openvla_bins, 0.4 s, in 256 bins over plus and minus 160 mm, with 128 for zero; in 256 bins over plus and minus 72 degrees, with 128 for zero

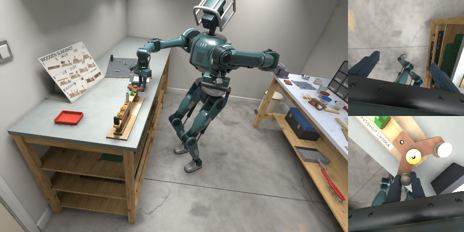R -209 -203 1222, -11 81 57, -82 -40 41, 20. L 168 -69 847, -10 81 58, -93 -28 23, 110. Base. Camera 690, 10 -81 -58

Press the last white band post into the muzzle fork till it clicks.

129 120 121 128 127 128 24 128 128 128 128 128 128 255 128 128 128
